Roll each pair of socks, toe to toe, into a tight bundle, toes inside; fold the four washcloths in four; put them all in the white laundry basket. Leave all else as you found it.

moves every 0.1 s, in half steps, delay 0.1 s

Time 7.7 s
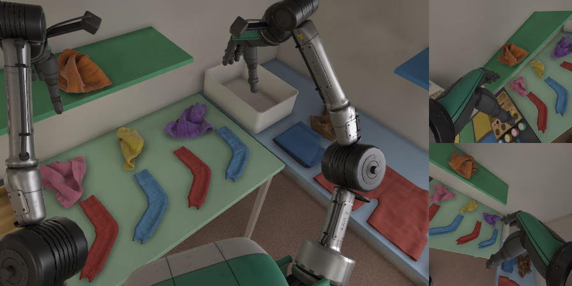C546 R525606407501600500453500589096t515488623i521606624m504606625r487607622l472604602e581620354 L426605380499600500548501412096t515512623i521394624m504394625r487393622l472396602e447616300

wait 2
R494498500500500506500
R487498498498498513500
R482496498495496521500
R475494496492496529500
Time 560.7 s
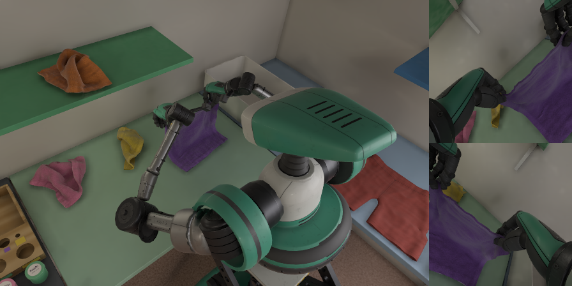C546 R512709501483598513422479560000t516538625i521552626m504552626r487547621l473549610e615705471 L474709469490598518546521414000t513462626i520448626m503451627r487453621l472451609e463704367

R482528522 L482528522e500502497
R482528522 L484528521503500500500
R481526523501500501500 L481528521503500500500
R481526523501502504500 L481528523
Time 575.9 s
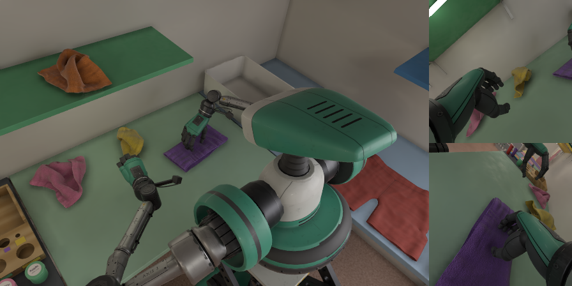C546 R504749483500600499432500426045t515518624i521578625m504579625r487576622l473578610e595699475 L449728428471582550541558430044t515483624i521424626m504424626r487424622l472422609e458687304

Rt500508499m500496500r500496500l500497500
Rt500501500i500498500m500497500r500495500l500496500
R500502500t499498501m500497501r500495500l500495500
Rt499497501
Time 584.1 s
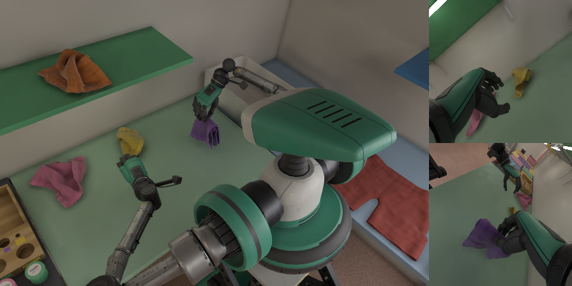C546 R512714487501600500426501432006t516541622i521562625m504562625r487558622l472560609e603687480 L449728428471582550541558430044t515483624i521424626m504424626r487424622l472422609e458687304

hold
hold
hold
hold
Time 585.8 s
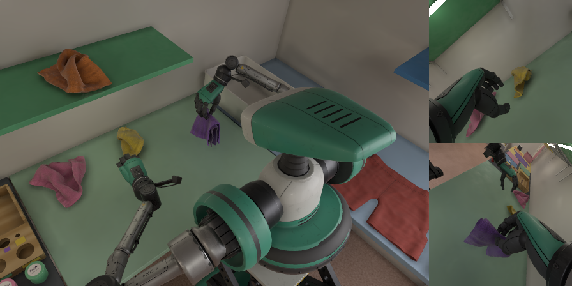C546 R514710489501600500422501437006t516541622i521562625m504562625r487558622l472560609e606685481 L448728428471582550541558430044t515483624i521424626m504424626r487424622l472422609e458687304

R527454524500520500500
R527454524500520500500
R529454525500520500500
R529456528500522500500
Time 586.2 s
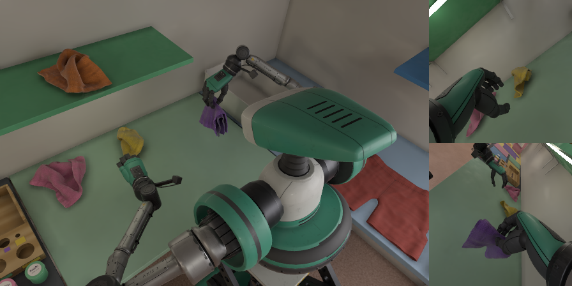C546 R520700495500600500413500450006t516541622i521562625m504562625r487558622l472560609e612681481 L449728428471582550541558430044t515483624i521424626m504424626r487424622l472422609e458687304

R527460529500522500500
R527464535500520500500l500499500
R525470542500522503500
R525476548500526503500
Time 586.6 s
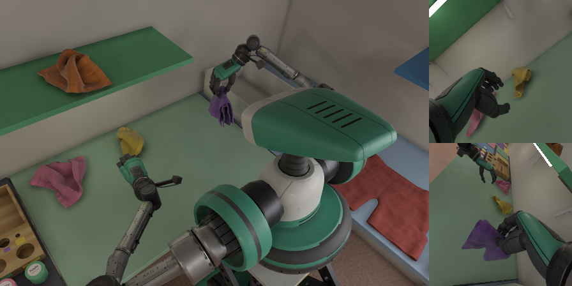C546 R526691501500600500407500464006t515541622i521562625m504562625r487558622l472560609e616678481 L449728428471582550541558430044t515483624i521424626m504424626r487424622l472422609e458687304

R525480553500526503500
R526484558500526503500
R525486559500526503500
R525488562500526503500
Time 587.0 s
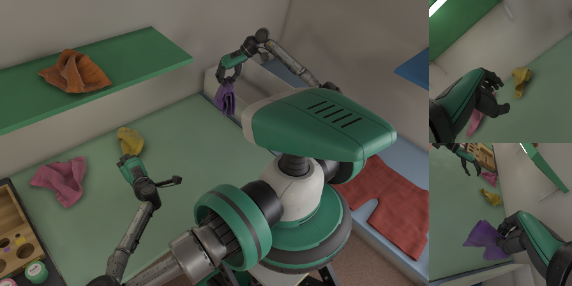C546 R532687513498600500402498483006t514541622i521561625m504563625r487558622l472559609e620675481 L449728428471582550541558430044t515483624i521424626m504424626r487424622l472422609e458687304

R525488562501526501500
R525488562501526501500
R523488560501526504500i499490497
R523488560501528504500
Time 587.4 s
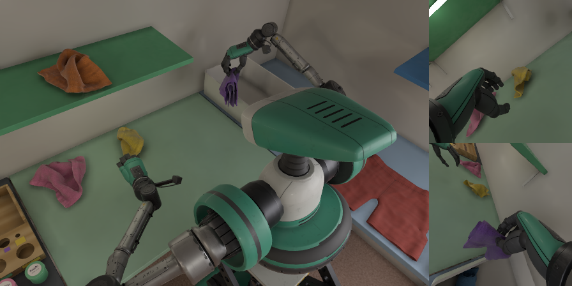C546 R537684526496600500400496502006t514541622i521561625m504563625r487558622l472559609e621674481 L449728428471582550541558430044t515483624i521424626m504424626r487424622l472422609e458687304

R522490562500528503500
R521494560500526503500t503514495m500494498
R516500559503524503500
R514504558504524504500t504514495
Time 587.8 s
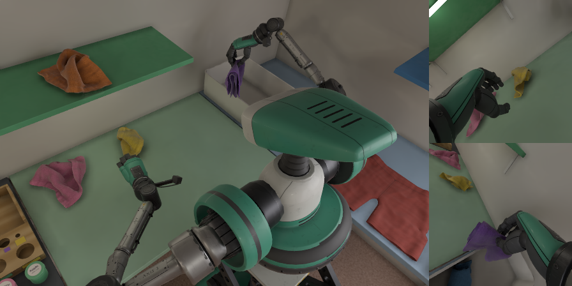C546 R541683539493600501403493522006t513541622i520561625m504563625r487558622l472559609e620672481 L449728428471582550541558430044t515483624i521424626m504424626r487424622l472422609e458687304

R512508557504522504500i500489497r500499500
R511510558504522504500
R508512558504522504500m500493498l500499500
R508514558503524506500t504515494r500498499
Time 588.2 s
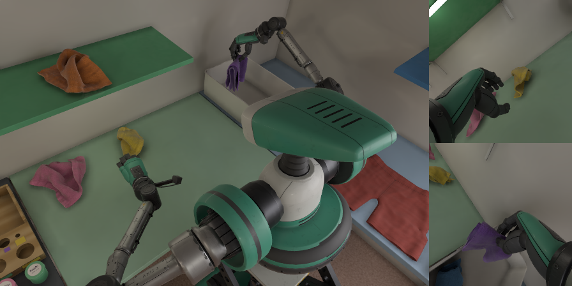C546 R544684552491599504408490538006t513541622i521561625m504563625r487558622l472559609e617671482 L449728428471582550541558430044t515483624i521424626m504424626r487424622l472422609e458687304

R508514555503524506500i499489496
R508516555504522504500m500493497
R505520553504522504500
R503524547505522506500
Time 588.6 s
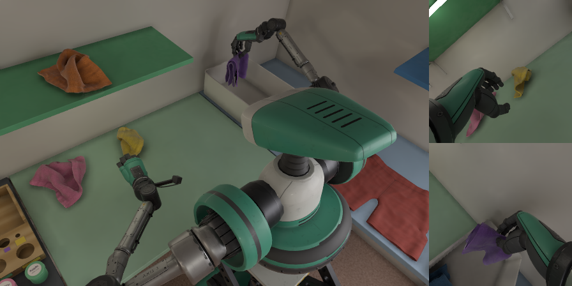C546 R545688564488599508416486552006t512541622i521560625m504563626r487557622l472558609e613671482 L449728428471582550541558430044t515483624i521424626m504424626r487424622l472422609e458687304

R500530541505518506500
R496536537505512506500
R493542531507508507500
R489546527508508509500
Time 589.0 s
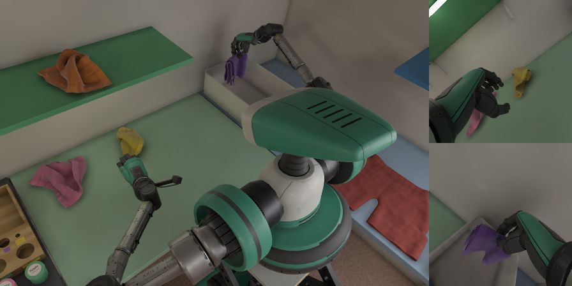C546 R545694574485598512424481562006t512541622i521560625m504563626r487557622l472558609e609672483 L449728428471582550541558430044t515483624i521424626m504424626r487424622l472422609e458687304

R489550524507508507500
R489550524507508507500
R489550524508508506500
R489550524508508506500
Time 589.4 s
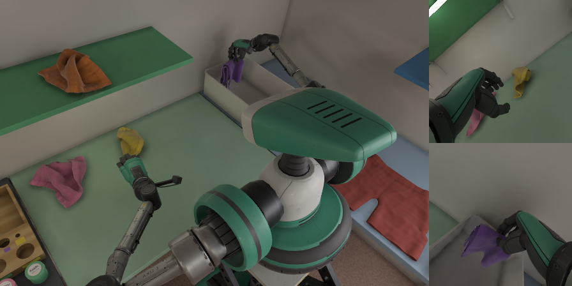C546 R542705580480596518429473565005t512541622i521560625m504563626r487557622l472558609e607677482 L449728428471582550541558430044t515483624i521424626m504424626r487424622l472422609e458687304

R488550522507508507500
R489548521507508507500
R494528514
hold
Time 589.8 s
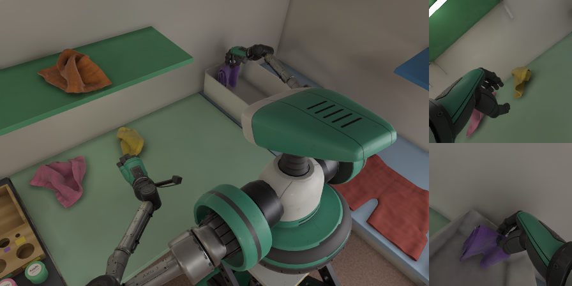C546 R540716585477594524434467567005t512541622i521560625m504563626r487557622l472558609e602681482 L449728428471582550541558430044t515483624i521424626m504424626r487424622l472422609e458687304

hold
hold
R500500500
hold
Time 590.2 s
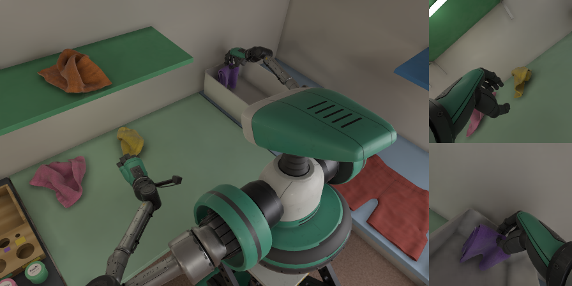C546 R539717585477594525435466567005t512541622i521560625m504563626r487557622l472558609e601681482 L449728428471582550541558430044t515483624i521424626m504424626r487424622l472422609e458687304

hold
hold
hold
hold
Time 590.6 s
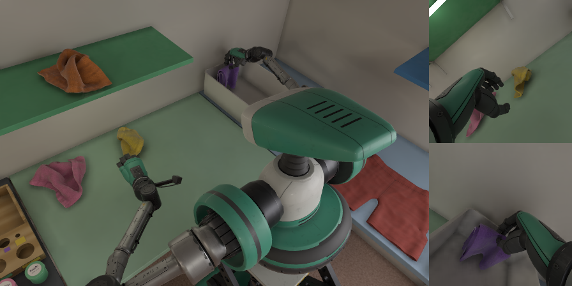C546 R539717585477594525434466567005t512541622i521560625m504563626r487557622l472558609e601681482 L449728428471582550541558430044t515483624i521424626m504424626r487424622l472422609e458687304

hold
hold
hold
hold
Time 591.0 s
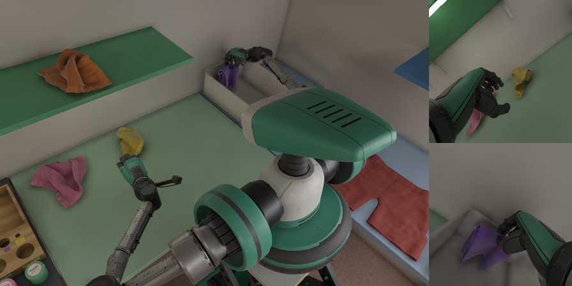C546 R539717585477594525434466567005t512541622i521560625m504563626r487557622l472558609e601681482 L449728428471582550541558430044t515483624i521424626m504424626r487424622l472422609e458687304

hold
hold
hold
hold
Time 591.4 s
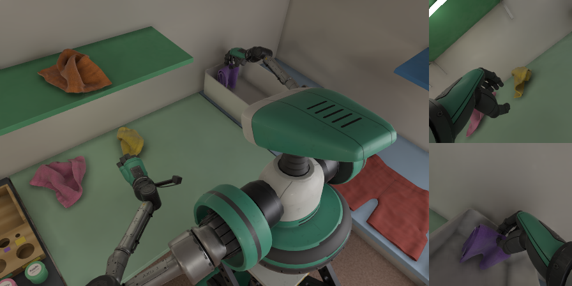C546 R539717585477594525434466567005t512541622i521560625m504563626r487557622l472558609e601681482 L449728428471582550541558430044t515483624i521424626m504424626r487424622l472422609e458687304

hold
hold
hold
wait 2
R503510497501500501500
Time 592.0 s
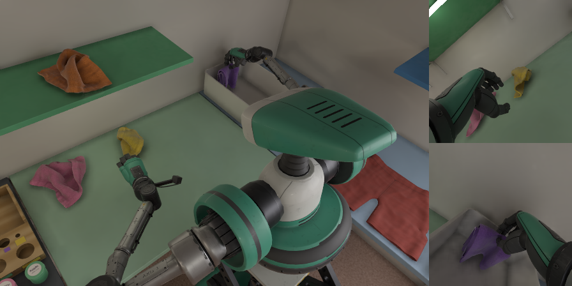C546 R539717585477594525434466567005t512541622i521560625m504563626r487557622l472558609e601681482 L449728428471582550541558430044t515483624i521424626m504424626r487424622l472422609e458687304

R506520492503500503500
R507524490504500504500
R509520489503500506500
R510520488501498504500
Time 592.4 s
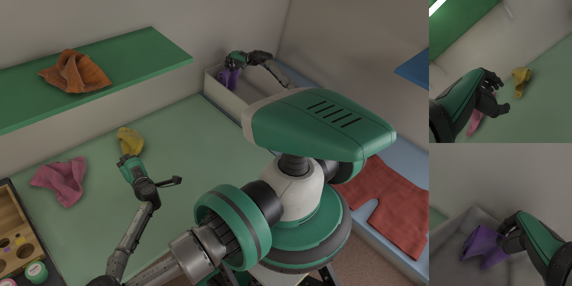C546 R540720584475593526435464567005t512541622i521560625m504563626r487557622l472558609e605685481 L449728428471582550541558430044t515483624i521424626m504424626r487424622l472422609e458687304

R513518485503498503500
R515518484
R516516482503498503500
R515516484
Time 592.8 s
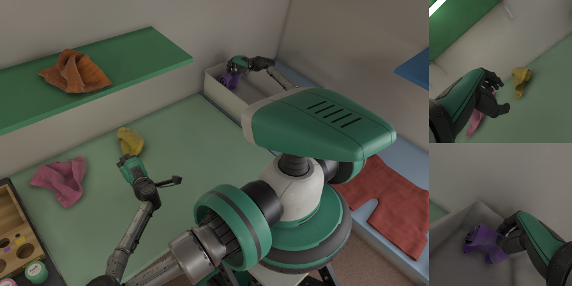C546 R543725581473592528435461566005t512541622i521560625m504563626r487557622l472558609e612689479 L449728428471582550541558430044t515483624i521424626m504424626r487424622l472422609e458687304

R515516484
R515516484
R513518482500498500500
R513518485
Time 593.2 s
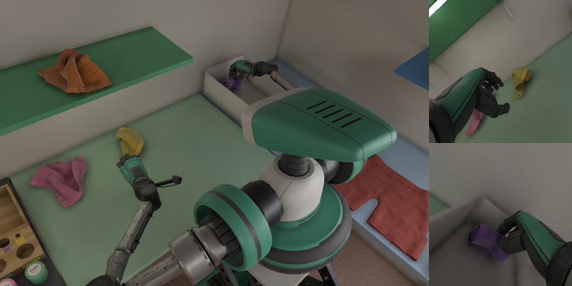C546 R546728578472592528435460565005t512541622i521560625m504563626r487557622l472558609e618691477 L449728428471582550541558430044t515483624i521424626m504424626r487424622l472422609e458687304

R513518485497498500500
R513518485
R513520485497498497500
R513518485
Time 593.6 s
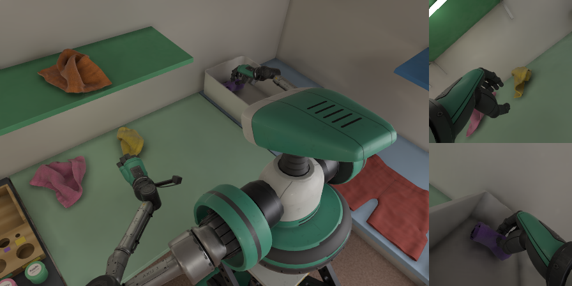C546 R549732575471592527434461564005t512541622i521560625m504563626r487557622l472558609e623692476 L449728428471582550541558430044t515483624i521424626m504424626r487424622l472422609e458687304

R513520485499500499500
R513520485497500497500
R513518485495498494500
R513518485495498494500
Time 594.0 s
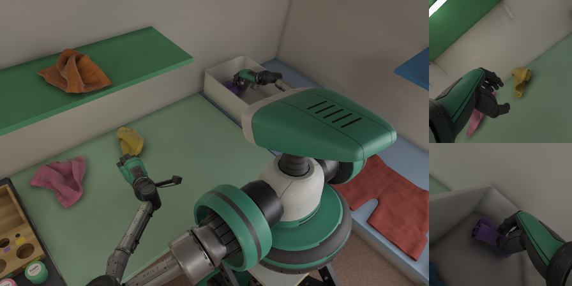C546 R552737571473593526433463564005t512541622i521560625m504563626r487557622l472558609e627693474 L449728428471582550541558430044t515483624i521424626m504424626r487424622l472422609e458687304

R513520485495498494500
R513520485495498494500
R512516486493498496500
R506510492
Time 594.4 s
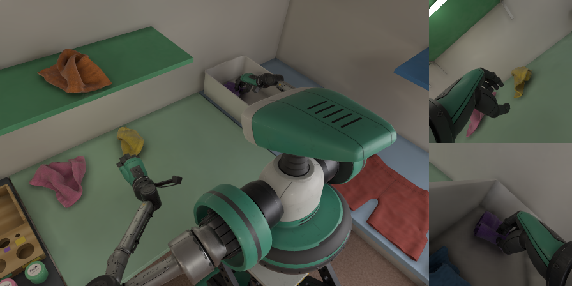C546 R555741568477595521430469565005t512541622i521560625m504563626r487557622l472558609e629693474 L449728428471582550541558430044t515483624i521424626m504424626r487424622l472422609e458687304

hold
R500500500
hold
R501500499
R503506497500500497500
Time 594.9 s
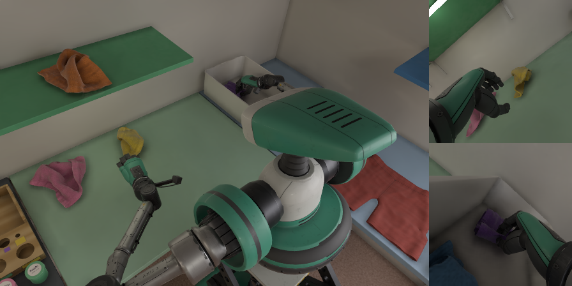C546 R556742567478596519430471565005t512541622i521560625m504563626r487557622l472558609e629693473 L449728428471582550541558430044t515483624i521424626m504424626r487424622l472422609e458687304

R504512496499500496500
R506514495497500497500
R506514495497502497500
R504508496
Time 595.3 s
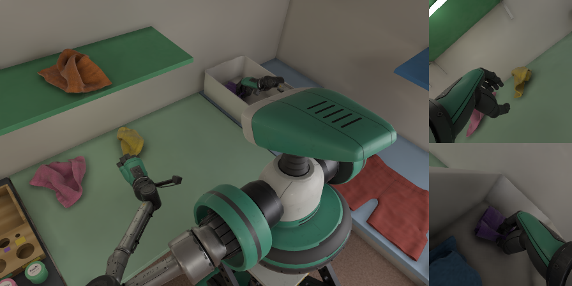C546 R557745566480596518429473565005t512541622i521560625m504563626r487557622l472558609e629693473 L449728428471582550541558430044t515483624i521424626m504424626r487424622l472422609e458687304

R501504499499500499500
R501502499
hold
hold
hold
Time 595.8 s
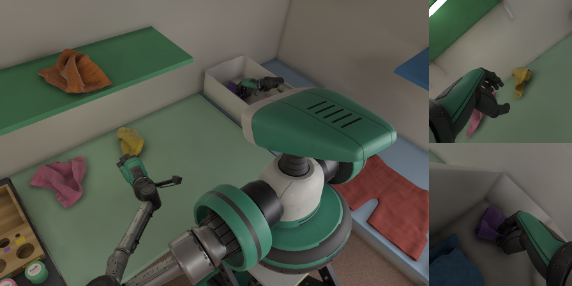C546 R557746566481597518429474566005t512541622i521560625m504563625r487556621l472558609e630693473 L449728428471582550541558430044t515483624i521424626m504424626r487424622l472422609e458687304

hold
R501500499499500499500t504509497i500492497m500494498r500501500l500501501
Rt503499500i500498499m500498499r500504500l500505501
R501498499t503490502i500504500m500502500r500508500l500508500
R501498499i500502500m500500499r500506500l501506500
Rt502487501i500508500m500506500r500508500l501508500
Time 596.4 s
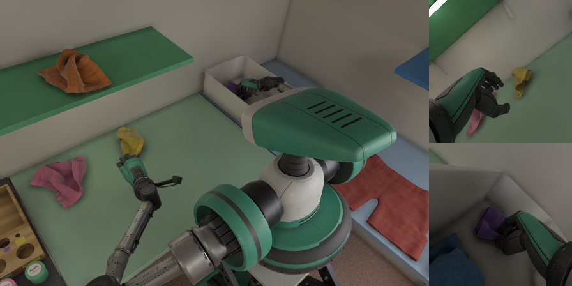C546 R557746565482597517429475566013t514534624i521562625m504563625r487562621l472564609e630693473 L449728428471582550541558430044t515483624i521424626m504424626r487424622l472422609e458687304

R501498499499500499500t501494501i500503500m500503500r500503500l500503500
Rt500493500i500507500m500507500r500507500l500507500
R501498499t500498500i500502500m500502500r500503500l500502500
Rt500494500i500507500m500506500r500507500l500507500
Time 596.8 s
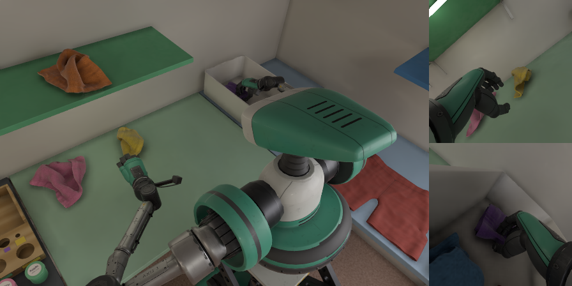C546 R558746565482597517429476566028t515525624i521568625m504569625r487569621l472571610e630693473 L449728428471582550541558430044t515483624i521424626m504424626r487424622l472422609e458687304

R501498499499500499500t500498500i500502500m500502500r500502500l500502500
R501496499t500494500i500506500m500506500r500506500l500506500
R501496499499500499500t500498500i500502500m500502500r500502500l500502500
R502498496499500499500t500494500i500506500m500506500r500506500l500506500
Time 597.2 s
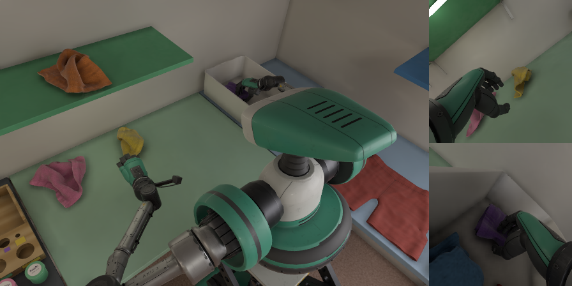C546 R558745565483597516429477566038t515520624i521574625m504573625r487574622l472576610e630692473 L449728428471582550541558430044t515483624i521424626m504424626r487424622l472422609e458687304

R500498497499500499500t500498500i500502500m500502500r501502500l500502500
R501498499499500499500t500494500i500506500m500506500r501506500l500506500
R501496499499500499500t500498500i500502500m500502500r500502500l500502500
Rt500494500i500506500m500506500r500506500l500506500
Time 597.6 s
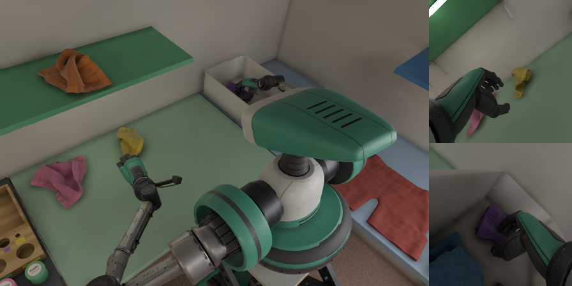C546 R558745564484598515428478566048t515516624i521579625m504578625r488579622l472581610e630692473 L449728428471582550541558430044t515483624i521424626m504424626r487424622l472422609e458687304

R500496497499500499500t500498500i500501500m500502500r500501500l500501499
R502490496t500495500i500504500m500504500r500504500l500504499
R504482496497500497500t500498500i500502500m500502500r500502500l500501500
R504478496t500497500i500503500m500503500r500503500l500503500
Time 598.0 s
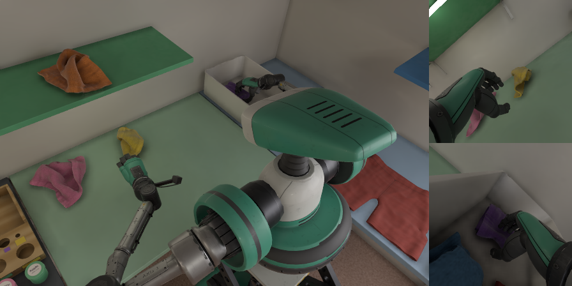C546 R559743564485598514428480567056t515511624i521582625m504582625r488583622l472585609e631691473 L449728428471582550541558430044t515483624i521424626m504424626r487424622l472422609e458687304

R503478497497500497500t500498500
R504480496t500498500i500502500m500502500r500502500l500502500
R503482494499500499500
R502488496
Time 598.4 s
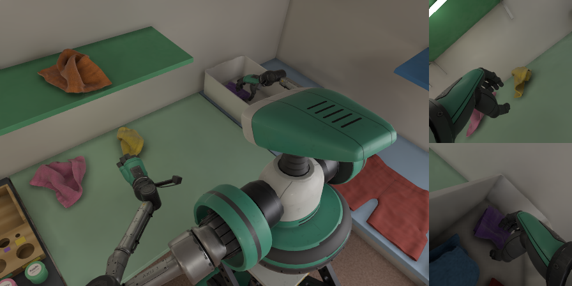C546 R560739563487598513428482567061t515509624i521585625m504585625r488585622l472588609e632689474 L449728428471582550541558430044t515483624i521424626m504424626r487424622l472422609e458687304

R500494500
hold
hold
R500466497500498500500i500499500m500499500r500499500l501499500
R500434494m501500500l501498500
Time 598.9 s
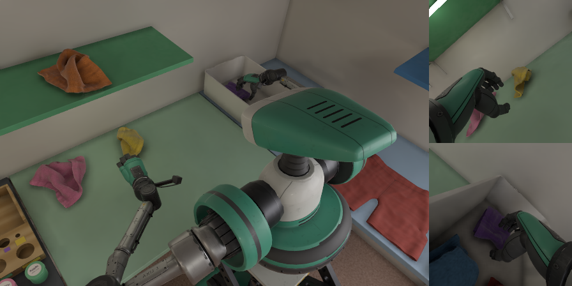C546 R560738563487598512428482567061t515509624i521585625m504585625r488586622l472588609e633688474 L449728428471582550541558430044t515483624i521424626m504424626r487424622l472422609e458687304

R502418493501496501500t500505500i500497500m500499500
R500422492t500502500i500498500m500498500r500498500l500499500
R500420494500498503500t500504500i500497500
R500422494500498503500t500500499i500499500m500498500r500498500l500499500
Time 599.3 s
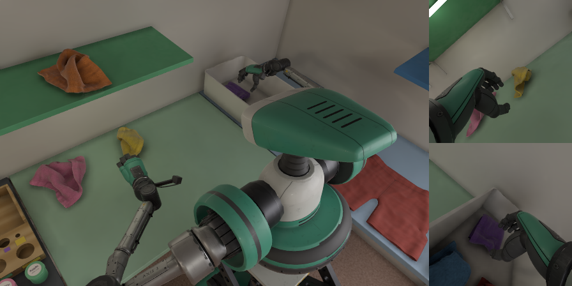C546 R560723561486598513427481565057t515511625i521583625m504584625r488585622l473586609e635684474 L449728428471582550541558430044t515483624i521424626m504424626r487424622l472422609e458687304

R498428489501496501500t500499500
R491436478503496503500t500501500i500499500m500498500r500498500l500498500
R481450465504492507500t500505500i500497500m500499500
R475462455507486510500t500502500i500498500m500498500r500498500
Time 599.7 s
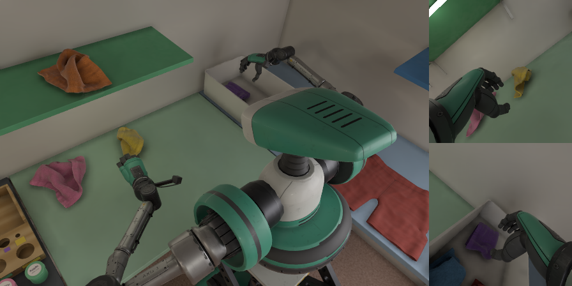C546 R559707559484598513426479564055t515511624i521582625m504582625r488583622l473585609e637680474 L449728428471582550541558430044t515483624i521424626m504424626r487424622l472422609e458687304

R468476442508482512500t500504500i500497500r500498500l500498500
R463484436509482513500t500509500i500495500m500496500r500497500l500497500
R460490434508482514500t500501500i500499500m500499500r500498500
R460494434507482513500t500505500i500497500m500498500r500498500
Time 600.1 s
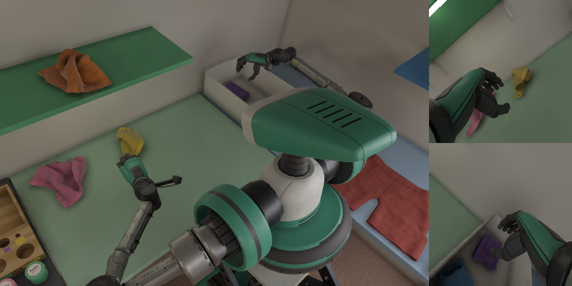C546 R552701548475595517421469553047t515517624i521578625m504580625r488580622l473582609e644677470 L449728428471582550541558430044t515483624i521424626m504424626r487424622l472422609e458687304

R458504435507482513500t500496500i500501500
R456514435507482516500t500498500m500498500l500499500
R454522433505482517500t500497500i500501500m500499500
R454524433507482516500m500499500r500499500
